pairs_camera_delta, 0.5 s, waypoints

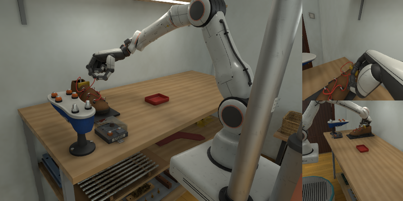R -273 -103 1016, -35 94 -4, -93 -34 16, 0, tips 25 54 155, 27 76 157, 9 63 93, -14 60 83, -31 58 75. Base. Camera 445, 4 -93 -37

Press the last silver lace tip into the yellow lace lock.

position x=-1 y=+20 z=-11 rotation rx=+12.6 ry=-21.1 rz=-4.1 thumb thumb_x=+1 thumb_y=+4 thumb_z=-2 index index_x=+0 index_y=-4 index_z=-2 middle middle_x=+0 middle_y=+0 middle_z=-1 ring ring_x=+0 ring_y=+0 ring_z=+0 little little_x=+0 little_y=+1 little_z=-1 | base forward=+0 left=+0 turn_left=+0.0
